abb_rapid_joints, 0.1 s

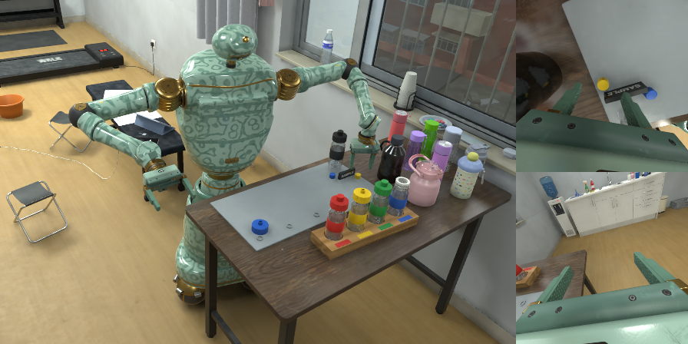R joints 71 83 -76 129 12 -36 -88, 558 -311 976, 92 25 -30, 26 -97 -1, 110. L joints 74 105 -88 116 107 -77 16, 307 526 820, 1 0 -100, -29 -96 0, 72. Torso joints 247. Base. Camera 1729 -513 1840, -78 31 -54, 34 94 6
T_ROB_R: MoveAbsJ [70.6,83.4,-75.7,129.2,11.5,-36.2,-88.1], vmax, fine, tool0;
T_ROB_R: g_MoveTo 110.0;
T_ROB_L: MoveAbsJ [74.4,105.5,-87.6,115.9,107.4,-76.6,16.4], vmax, fine, tool0;
T_ROB_L: g_MoveTo 71.6;
Set_torso [246.7];
Set_base [0.0,0.0,0.0];

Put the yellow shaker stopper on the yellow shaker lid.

T_ROB_L: MoveAbsJ [73.0,103.3,-90.1,114.7,103.9,-72.3,16.2], vmax, fine, tool0;
T_ROB_L: g_MoveTo 39.6;
